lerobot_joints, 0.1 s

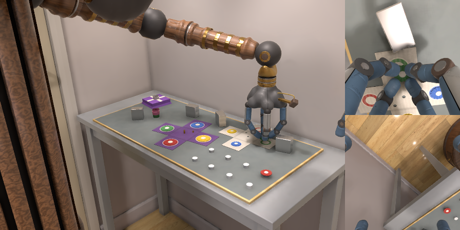R joints 91 106 -110 117 96 -66 -68, 483 -573 241, 0 0 -100, 0 100 0, 195, tips 0 -110 179, 109 0 179, 0 109 179, -109 0 179. L joints 6 70 -96 72 -108 79 -70, 684 -118 46, -1 0 -100, -75 -66 0, 17, tips 0 19 178, 19 0 177, 0 -18 177, -19 0 178. Torso joints 388. Camera -241 -773 598, 57 72 -39, 76 -64 -7
{"right_j1.pos": 90.9, "right_j2.pos": 105.6, "right_j3.pos": -109.5, "right_j4.pos": 117.2, "right_j5.pos": 95.6, "right_j6.pos": -65.8, "right_j7.pos": -67.5, "right_grip.pos": 100, "right_thumb_x.pos": 0.0, "right_thumb_y.pos": -109.6, "right_thumb_z.pos": 178.9, "right_index_x.pos": 109.4, "right_index_y.pos": 0.0, "right_index_z.pos": 179.0, "right_middle_x.pos": 0.0, "right_middle_y.pos": 109.4, "right_middle_z.pos": 179.0, "right_ring_x.pos": -109.4, "right_ring_y.pos": 0.0, "right_ring_z.pos": 179.0, "left_j1.pos": 6.2, "left_j2.pos": 69.8, "left_j3.pos": -96.1, "left_j4.pos": 72.2, "left_j5.pos": -107.5, "left_j6.pos": 78.5, "left_j7.pos": -70.0, "left_grip.pos": 9, "left_thumb_x.pos": 0.0, "left_thumb_y.pos": 18.5, "left_thumb_z.pos": 177.8, "left_index_x.pos": 19.2, "left_index_y.pos": 0.4, "left_index_z.pos": 177.0, "left_middle_x.pos": -0.1, "left_middle_y.pos": -18.4, "left_middle_z.pos": 176.9, "left_ring_x.pos": -18.6, "left_ring_y.pos": 0.5, "left_ring_z.pos": 177.7, "t1.pos": 388.2}

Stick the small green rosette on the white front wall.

{"right_j1.pos": 90.9, "right_j2.pos": 105.6, "right_j3.pos": -109.5, "right_j4.pos": 117.3, "right_j5.pos": 95.7, "right_j6.pos": -65.8, "right_j7.pos": -67.5, "right_grip.pos": 100, "right_thumb_x.pos": 0.0, "right_thumb_y.pos": -109.6, "right_thumb_z.pos": 178.9, "right_index_x.pos": 109.4, "right_index_y.pos": 0.0, "right_index_z.pos": 179.0, "right_middle_x.pos": 0.0, "right_middle_y.pos": 109.4, "right_middle_z.pos": 179.0, "right_ring_x.pos": -109.4, "right_ring_y.pos": 0.0, "right_ring_z.pos": 179.0, "left_j1.pos": 5.7, "left_j2.pos": 70.1, "left_j3.pos": -96.2, "left_j4.pos": 70.8, "left_j5.pos": -107.2, "left_j6.pos": 77.8, "left_j7.pos": -73.9, "left_grip.pos": 9, "left_thumb_x.pos": 0.0, "left_thumb_y.pos": 18.8, "left_thumb_z.pos": 177.7, "left_index_x.pos": 18.2, "left_index_y.pos": 0.3, "left_index_z.pos": 176.7, "left_middle_x.pos": 0.0, "left_middle_y.pos": -18.3, "left_middle_z.pos": 177.2, "left_ring_x.pos": -16.5, "left_ring_y.pos": 0.3, "left_ring_z.pos": 177.1, "t1.pos": 388.2}
